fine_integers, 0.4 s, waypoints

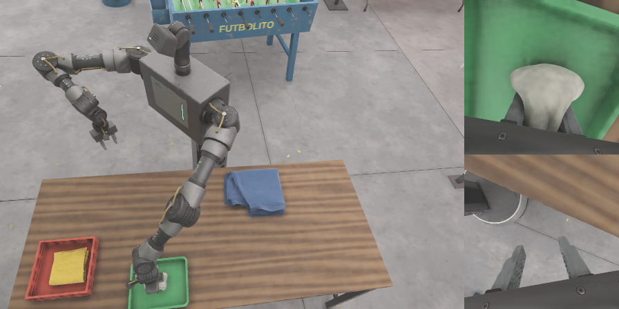R 355 -240 1009, 1 9 -100, 100 -10 0, 48. L 625 379 827, 0 0 -100, -64 -77 0, 32. Base. Camera 681 734 2239, -47 -33 -82, -66 75 8
35471,-24007,100894,-22781,-20703,-990,4849,62542,37894,82746,29561,-10593,-47,3240,0,0,0

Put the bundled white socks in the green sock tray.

35427,-23983,100910,-22782,-20703,-993,4849,62593,37791,82450,29598,-10583,2,3189,-1,0,-2
